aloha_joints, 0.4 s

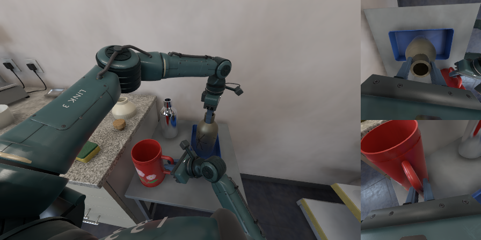R joints 14 -2 -43 107 36 -69 152, 365 159 100, 18 80 -58, 98 -22 -1, 13. L joints 107 7 -111 61 114 -83 133, 559 35 237, 0 0 -100, -99 10 0, 45. Torso joints 335. Base. Head 18 38. Camera 112 27 556, 75 24 -62, 31 -95 0
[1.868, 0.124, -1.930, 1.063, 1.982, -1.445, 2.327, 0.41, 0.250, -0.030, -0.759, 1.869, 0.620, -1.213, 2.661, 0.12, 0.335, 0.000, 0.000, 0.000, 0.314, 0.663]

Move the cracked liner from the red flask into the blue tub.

[1.867, 0.126, -1.931, 1.068, 1.980, -1.441, 2.330, 0.60, 0.251, -0.032, -0.758, 1.867, 0.621, -1.215, 2.664, 0.00, 0.335, 0.000, 0.000, 0.000, 0.313, 0.663]
